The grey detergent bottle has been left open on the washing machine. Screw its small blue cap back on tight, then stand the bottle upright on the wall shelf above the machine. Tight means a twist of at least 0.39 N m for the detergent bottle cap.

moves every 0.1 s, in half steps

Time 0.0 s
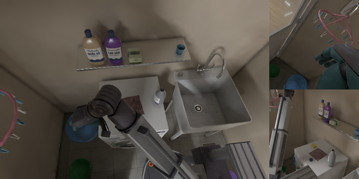C561 R446643289500600500401500490093t515490622i521603619m504605623r487605619l472601598e486612285

R496500499
hold
Ri501500500r500493502l500498501
Ri502500500m501500500r500464501l501481507
Rm502500500r501442485l504457503
Rm502500500r503439464l509440482
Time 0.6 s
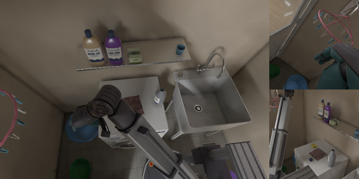C561 R446643289500600500401500490093t515490622i523603619m505605623r487570620l473582605e486612285

Ri501500500r504461462l509452467
Rr503484472l507474470
Rl503492484
Rl502498495
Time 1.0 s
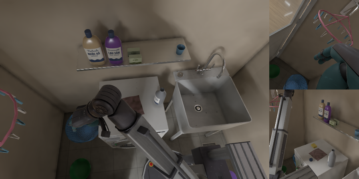C561 R446643289500600500401500490093t515490622i524603619m506605623r491532582l481533574e486612285

R503516505t500504500i500497501m500496500r500500497l501500498
R510538515500504500500t500507500i500494502m500493500
R519562524500506500500t500510500i500491503m500490500
R525582531501508498500t500511500i500492502m500489500
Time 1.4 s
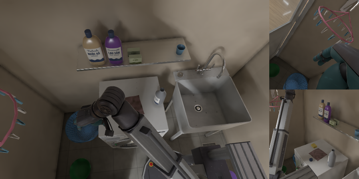C561 R449650292499600500400499492086t515497622i524598621m506598623r491532578l482533571e489619287

R530594535501508498500t500511500i500491502m500489500
R531596537500508500500t500510500i500491501m500495500
R531598537500508500500t500503500i500493501m500495500
R531598537501508498500m500496500
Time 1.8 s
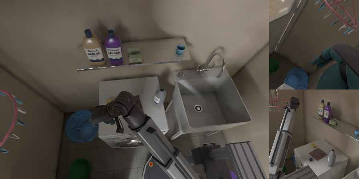C561 R456670299499600499400499498064t515508622i524587623m506589623r491532578l482533571e496638291

R534596536502510499500t499500500
R534596536502510499500t500502500
R534598536501508498500m500498500r500499499
R532598535500508500500t501510499i500495500m500494499r500499497l501499498
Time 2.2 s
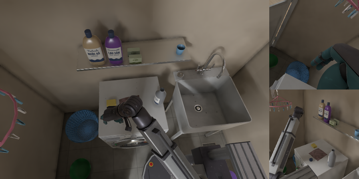C561 R463689306500600500400500504062t515509622i524585623m506585623r491532578l482533571e504656295

R532598535500508500500t500501500i500501500m500499500r500500499l501500500
R534596536502510499500t500507499i500498500m500497499r500499498l501500499
R533596538502510499500t500496500i500502499m500503500r500500501l500501501
R534596536502508499500i500501500
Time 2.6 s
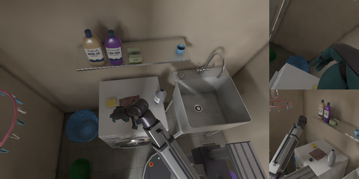C561 R470709314500600500401500510053t515515622i524584623m506582622r492531577l482532570e511675299

R534596536500508500500l500500501
R534596536500510500500
R534596536502510499500
R536596536502508499500
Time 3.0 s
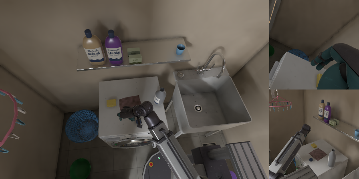C561 R479733323500600499402500517060t515510622i524586623m506585622r492531578l481532570e519692303

R536596536501508498500
R534596536501510498500
R534596534502510499500
R534596534502510501500
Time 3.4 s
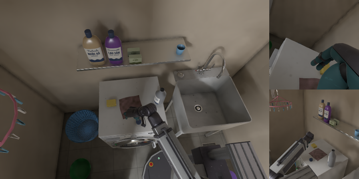C561 R486754331500600499403500524060t515510622i524586623m506585622r492531578l481532570e525709307

R534596534502508501500
R534596534502508499500
R531594531501508498500
R528592528501508498500
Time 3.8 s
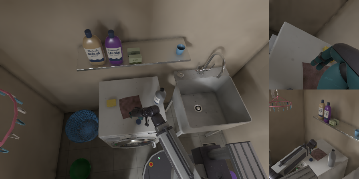C561 R493772338500600499404500529060t515510622i524586623m506585622r492531578l481532570e531726311

R521578520502506499500
R513558512502504501500
R505534505
R501514502
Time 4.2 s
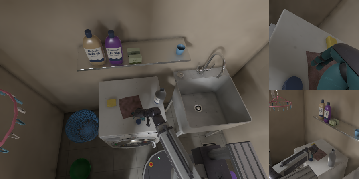C561 R497788342499600500406500533060t515510622i524586623m506585622r492531578l481532570e534737313

hold
hold
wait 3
R497500497
hold
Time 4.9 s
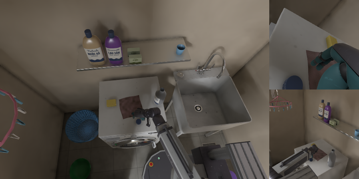C561 R497788342500600500406500533060t515510622i524586623m506585622r492531578l481532570e534737313

hold
R499502498
R498516491
R500532484
R500540485
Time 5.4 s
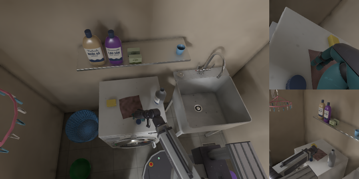C561 R497791340500600500406500533060t515510622i524586623m506585622r492531578l481532570e534740312

R498542491
R497542495
R499538498t500501500i500501499m500499500
R498532499t500504500i500498499m500496500
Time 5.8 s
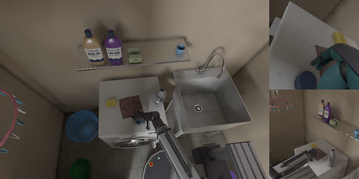C561 R497800339499600500406500533060t515510622i524586623m506585622r492531578l481532570e534747311

R498528499i500497500
R498516499m500498500
R499506498t500511499i499493501m500495500r500499497l501500498
Rt499500500i500498500m501500500r499500500l501500500
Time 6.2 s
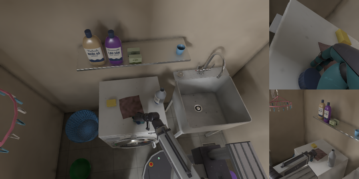C561 R497804340500600500406500533050t515516622i524582623m506580623r492531578l482532570e534750311

Rt500502500i500498500m500498500r500500499
Rt501511498i500494500m500493499r500500497l501500498
Rt500499500i500501500m500497500r500501500l500501501
Rt500495501i500499500r500500501
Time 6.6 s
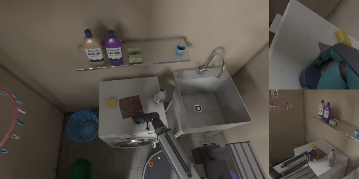C561 R497804339500600500406500533042t516521621i523577623m506577622r491531576l482532569e534750311

Rt500502500i500491499m500497500r500500501l500500502
Rt501520496i499482498m500490498r500499497l501499498
Rt503534488i498478495m499483495r500499496l502499496
Rt504536486i498479495m499483494r500499496
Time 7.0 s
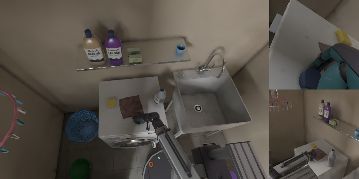C561 R497804339500600500406500533038t515520622i524572623m506574622r492531576l482532568e534750311

Rt504536486i498478495m499482494r500499496l502500496
Rr500499496l502500496
Rm500482494r500499496
Rr500499496l501499496
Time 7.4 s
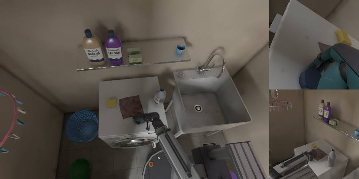C561 R497804339500600500406500533037t515520622i525572623m505573622r492530572l484531563e534750311

Rt504534487i496479495m500484495r500499496l500499496
R500496500t504531488i496481495m500485495r500499496
R503476505501502498500t504530489i497481496m500486496r500499496l500500498
R508450510t504529490i498482496r500500496l500501498
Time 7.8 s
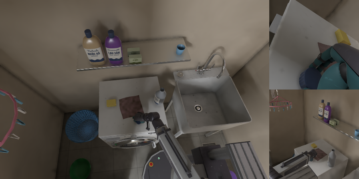C561 R498802340500600500406500533038t515520622i524572623m506573622r492528568l483530559e534748311

R517428521500504500500
R530414535500508500500r500500497
R540412544500510500500t504529490m500487496r500500497
R545412549500510500500l501500500
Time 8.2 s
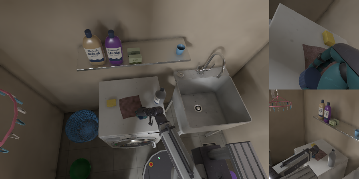C561 R504785346500600500407500538038t515520622i524572623m506573622r492528565l483531557e539735315

R547416550500510500500t503528491
R549416550500512500500
R551416551500512500500
R551414549501512498500
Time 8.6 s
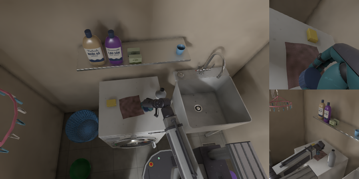C561 R515767357499600500411499545038t515520622i524572623m506573622r492528564l483531556e547720323

R551414549501512498500
R551416549500512500500
R551420551500510500500t503529490
R551420555501510498500
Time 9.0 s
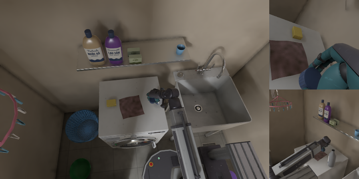C561 R526749368499600500415499552038t515520622i524572623m506573622r492528564l483531556e555706332

R554426560501512498500
R555434564500512500500t504530490i497481496m500486496
R554446568500510500500
R552458568500510500500
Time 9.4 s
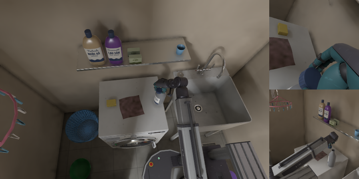C561 R538735381500600500419500559038t516520622i524572623m506573622r492528564l483531556e563693344

R543472555501508498500
R529484539501506498500t503529490m500487496
R513494520
R503498505t502528491i498482496m500488496
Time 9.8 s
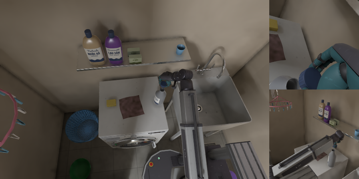C561 R545731391500600499422500562038t516520622i524572623m506573623r492528564l483531556e569689352

hold
hold
hold
hold
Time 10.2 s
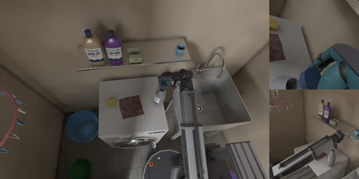C561 R545731390500600500422500562038t515520622i524572623m506573623r492528564l483531556e569689352

hold
R497498497
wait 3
R499504498494500507500
R501510498487500511500
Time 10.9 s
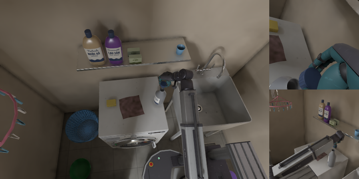C561 R545732390497600497422500562038t515520622i524572623m506573622r492528564l483531556e569690353

R504514499482500514500
R505518497479502515500
R503522497479502517500
R501526498481500518500
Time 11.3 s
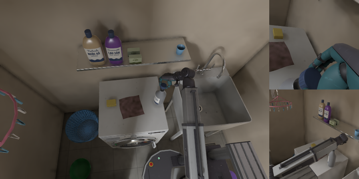C561 R546736390486597482422500563038t515520622i524572623m506573622r492528564l483531556e574694359

R501532498484500514500
R499536498489500510500
R497528497495500505500
R497518495
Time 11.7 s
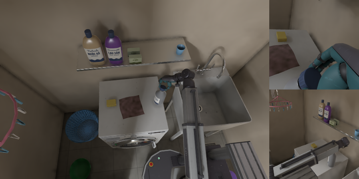C561 R546743389480595475422500563038t515520622i524572623m506573623r492528564l483531556e577702362

R494508492
R489504489501500498500
R493502488
R499502487505500495500
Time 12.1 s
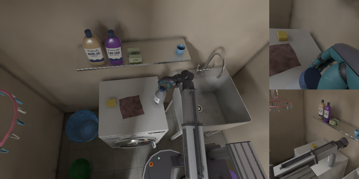C561 R545744388481595476422500563038t515520622i524571623m506573622r492528564l483531556e576703361

R497502489516500488500
R490504491524500480500
R489506493529500477500
R491508494528500479500t504529490
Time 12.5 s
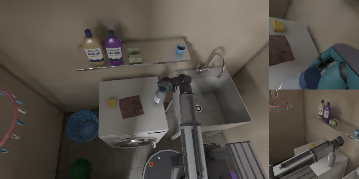C561 R544746387494600493422500563038t515520622i524571623m506573622r492528564l483531556e571702353

R495506495519500484500
hold
hold
R499502498502488499500
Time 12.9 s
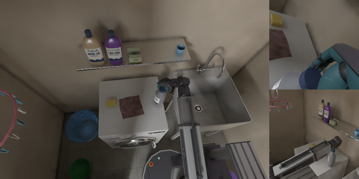C561 R544747387499600498422500562038t515520622i524572623m506573622r492528564l483531556e568702349

R499504498502478499500
R499504498502474499500
R496504499500476500500
R496506499500486500500
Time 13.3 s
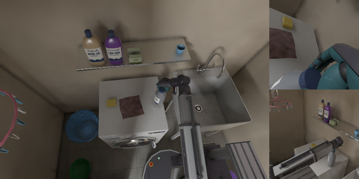C561 R544748387500600500413500549038t515520622i524572623m506573622r492528564l483531556e570703352

R499506498
R499508498
R499510498500506500500t505530490i497481496m500487496
R499510498501542498500
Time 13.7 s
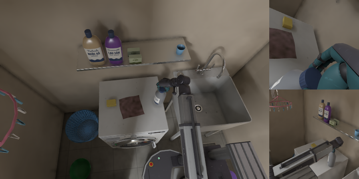C561 R544748387499600500414499551038t515520622i524571623m506573622r492528564l483531556e570704352

R499510498499584498500t505532489i497481495
R499510498500604500500
R499510498502608501500
R497510497501608498500i498480495m500485495
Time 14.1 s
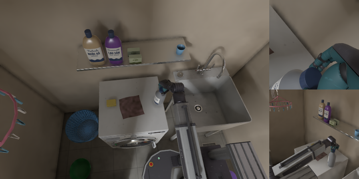C561 R544749387499600499471500596038t514520622i523572623m506574622r492528564l483531556e560704339

R497508497501608498500t506534487i498478495m500484495
R496508499501610498500t507536486i497477494m500483494
R496508499501610498500i497477494
R496508499501608498500
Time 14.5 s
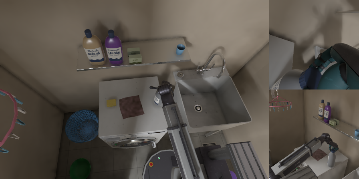C561 R545749387499600499538501592037t515520622i523572623m506573622r492528564l483531556e543704336

R496508501501608496500t506535486i498478494m500484495
R498508501501610498500
R498508501501610498500t505534487
R498508501499610498500
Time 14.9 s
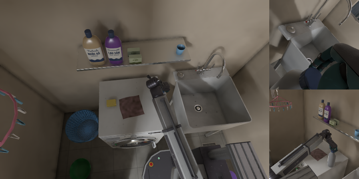C561 R545749387499600501596501529037t515520621i524571623m506573622r492528564l483531556e528704349

R496508501499602498500
R496508501499564498500
R498508501498524499500
R498508501500506500500
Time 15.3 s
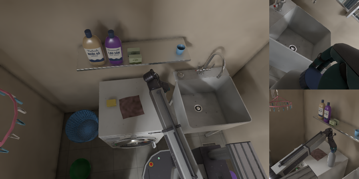C561 R545749387500600500600500491037t514520621i524571623m506573622r492528564l483531556e524704362

R498508501500502500500
hold
Rt505526492i497484497m500488497
R498504501t502509498i499494499m500496499r500500499
R498500501t500499500i500501500m500501500r500499500
R496500499r499500500
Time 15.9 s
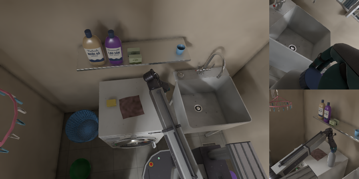C561 R545749387500600500600500490040t514519621i524573623m506574622r492528564l483531556e524704362

Rm500501500r500501500
R497500497t500499500i500501500r500501500
R497500495500492500500t500497500i500502500m500502500r500500499
R497500497500456500500t501494500i500507500m500507500r500500503l500499503
